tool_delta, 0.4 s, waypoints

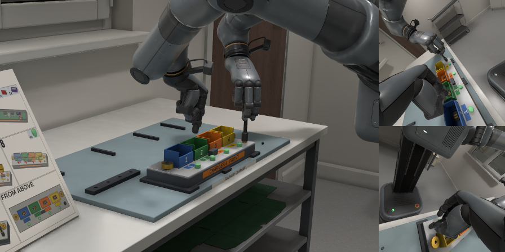R 154 357 1491, 1 100 0, 19 0 -98, 16, tips 17 31 124, 25 63 125, 6 64 125, -13 40 66. L 20 355 1330, 0 100 0, -40 0 -92, 0, tips 24 -44 81, 23 -47 124, 6 -44 75, -13 -40 67. Base. Camera 476, 1 26 97, 100 -4 0

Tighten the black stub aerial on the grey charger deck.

R496499501500500390501t500500500i500501500m500500500r500500500 L500500500t500500499i500500500m500500500r500500500 B500500500
